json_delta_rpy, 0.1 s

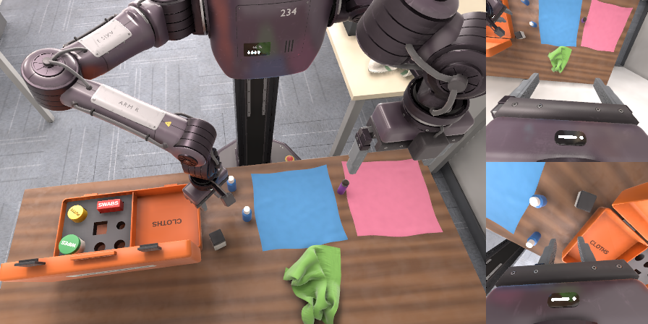R 400 -194 123, 0 0 -100, 65 -76 0, 41. L 537 118 493, 0 0 -100, 0 100 0, 110. Base. Camera 770 -135 939, -50 5 -86, 12 99 -2

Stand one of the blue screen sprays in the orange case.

{"right": {"position": {"x": 3.7, "y": 18.9, "z": -0.1}, "rotation": {"roll": 0.2, "pitch": -0.1, "yaw": -3.4}, "grip": 0.40}}
